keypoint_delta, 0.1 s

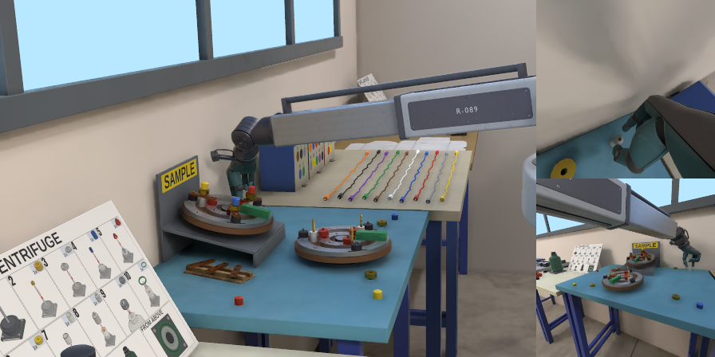R -105 483 1987, 0 100 0, -25 0 97, 10, tips 15 27 122, 15 68 123, 6 36 87, -8 31 78, -18 32 70. Base. Camera 1369, -1 21 98, 100 4 0

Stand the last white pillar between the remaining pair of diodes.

R500509500501500496499500504t500500500i500500500m500500500r500500500l500500500 B500500500
